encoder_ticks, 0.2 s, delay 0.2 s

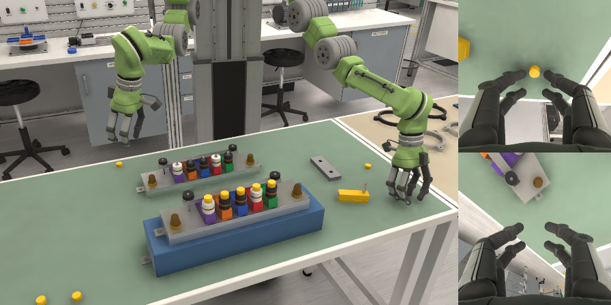R joints 20 -27 85 51 43 -142 56, 424 -376 168, -9 -18 -98, 91 -43 0, 33, tips 18 -25 147, 18 24 146, -18 24 146, -18 -25 147. L joints 17 21 28 37 26 -86 -67, 635 366 22, 24 6 -97, -25 97 0, 27, tips 18 22 147, 18 -21 146, -18 -22 146, -18 22 147. Torso joints 771. Base. Camera 1384 -276 680, -84 16 -52, 19 98 0
2276,1743,3015,2627,2535,436,2687,33,18,-25,147,18,24,146,-18,24,146,-18,-25,147,2243,2292,2368,2473,2339,1067,1280,27,18,22,147,18,-21,146,-18,-22,146,-18,22,147,771,0,0,2048

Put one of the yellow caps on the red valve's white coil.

2276,1744,3015,2626,2535,436,2687,34,18,-25,146,18,25,146,-18,25,146,-18,-25,146,2243,2294,2363,2471,2337,1075,1278,27,18,21,146,18,-22,146,-18,-22,146,-18,22,146,771,0,0,2048
